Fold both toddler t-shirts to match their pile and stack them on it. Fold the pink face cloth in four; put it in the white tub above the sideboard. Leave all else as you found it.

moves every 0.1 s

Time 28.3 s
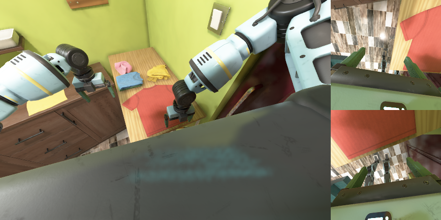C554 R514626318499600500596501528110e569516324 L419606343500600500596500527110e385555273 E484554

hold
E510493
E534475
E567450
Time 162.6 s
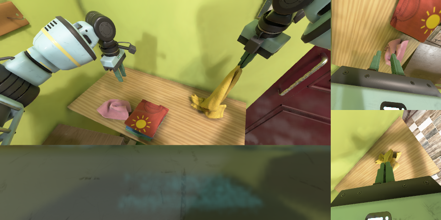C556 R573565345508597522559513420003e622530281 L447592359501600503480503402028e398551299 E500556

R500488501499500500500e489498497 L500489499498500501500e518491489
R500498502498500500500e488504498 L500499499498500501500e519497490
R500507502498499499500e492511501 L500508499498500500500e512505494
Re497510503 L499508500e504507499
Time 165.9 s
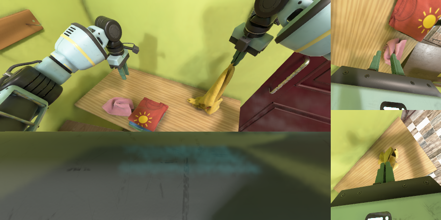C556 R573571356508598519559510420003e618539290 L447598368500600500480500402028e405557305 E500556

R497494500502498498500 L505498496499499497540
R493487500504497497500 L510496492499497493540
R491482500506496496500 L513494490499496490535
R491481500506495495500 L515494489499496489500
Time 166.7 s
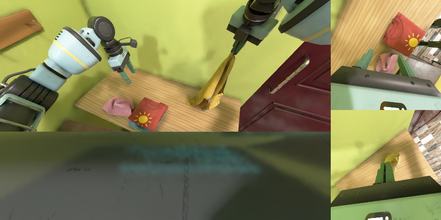C556 R566557355517592536570514430003e615531291 L458593360528596500492502400070e399563301 E500556

R487474499509493493500e494481501 L522492487498494485500
R487472499509493493500e494476498 L523491487499494484500
R487473499508493493500e492477499 L523492488500494483500
R486471498509493492500e491479499 L524491489501493482500
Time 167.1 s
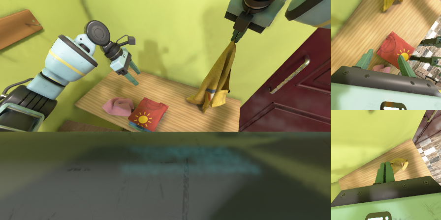C556 R560545355522584549578515439003e612521291 L468590355549587502501502400070e396569297 E500556

R486473498509494491500e490476498 L524493489501493482500
R486472498508494491500e489474497 L523492490502493483500
R487473498507494491500e489478498 L522493490502493483500
R488474497507494491500e489478497 L522493490503493483500
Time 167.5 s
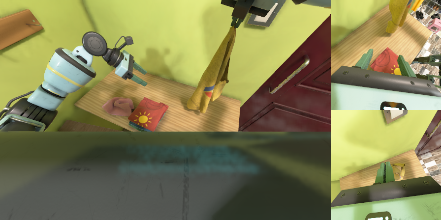C556 R554533354528574561585511448003e608512291 L478586350569572510512502401070e393577292 E500556

R489476497507495491500e490478495 L520494491503494484500
R489476497507495492500e490480495 L519493492502494485500
R490478498506495493500e491484496 L517493493502494487500
R490482498505495493500 L516496492502495488500
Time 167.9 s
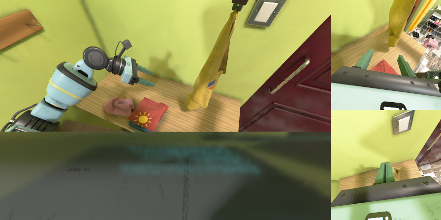C556 R549523353532564570589505455003e604503288 L486584347581555519522502403070e392585286 E500556

R492483498505496493500 L514496493502496489500
R493485498504497494500 L512496495501496490500
R496491499 L507498497501498494500
hold
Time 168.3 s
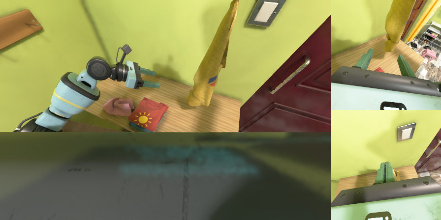C556 R546517352533557575591500459003e601500288 L491582344587543525527500404070e392591282 E500556

hold
hold
hold
L500500500
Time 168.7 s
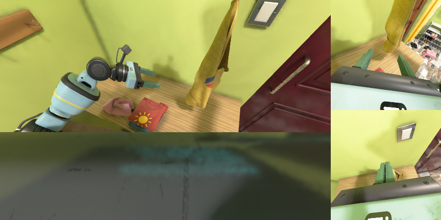C556 R546517352533557575591500459003e601500288 L491582344587543525527500404070e392591282 E500556

E499498
E490482
E476454
E462428
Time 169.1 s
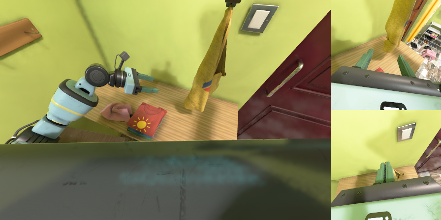C552 R542518352531557576593500462003e599501290 L487583343586543528530500405070e391592277 E498552

E456416
E462428
hold
hold
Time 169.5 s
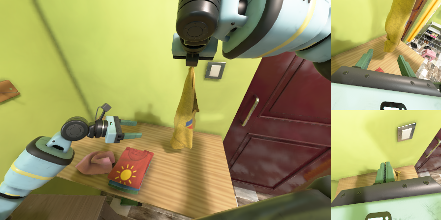C534 R521525355518557580598500478003e588508303 L469590336580543541546501411070e384599256 E489534

hold
hold
hold
hold
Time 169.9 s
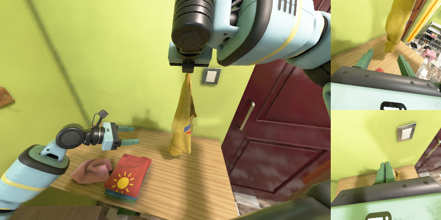C533 R520526355517557580598500479003e587509304 L467591336580543542547501412070e384600254 E488533

hold
hold
hold
hold
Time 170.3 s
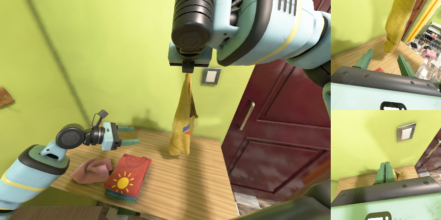C533 R520526355517557580598500479003e587509304 L467591336580543542547501412070e384600254 E488533

hold
hold
hold
hold
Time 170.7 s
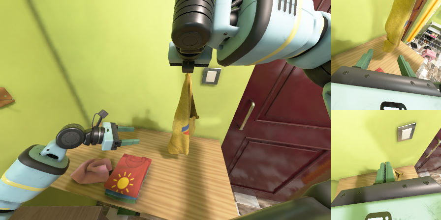C533 R520526355517557580598500479003e587509304 L467591336580543542547501412070e384600254 E488533

hold
hold
hold
hold
hold
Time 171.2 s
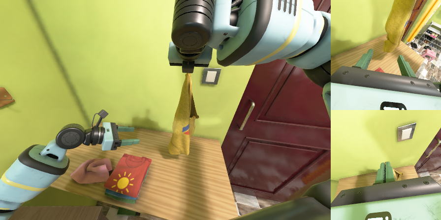C533 R520526355517557580598500479003e587509304 L467591336580543542547501412070e384600254 E488533

hold
hold
hold
hold
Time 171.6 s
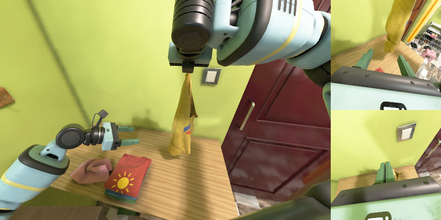C533 R520526355517557580598500479003e587509304 L467591336580543542547501412070e384600254 E488533

hold
hold
hold
hold
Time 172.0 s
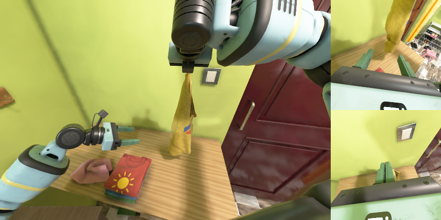C533 R520526355517557580598500479003e587509304 L467591336580543542547501412070e384600254 E488533

hold
hold
hold
hold
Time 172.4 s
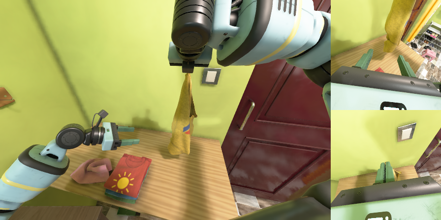C533 R520526355517557580598500479003e587509304 L467591336580543542547501412070e384600254 E488533

hold
hold
hold
hold
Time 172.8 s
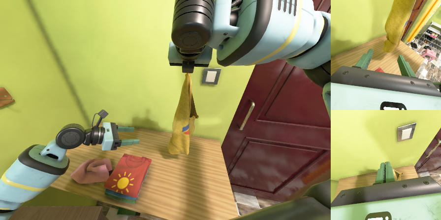C533 R520526355517557580598500479003e587509304 L467591336580543542547501412070e384600254 E488533

hold
hold
hold
hold
R500500499500496498500
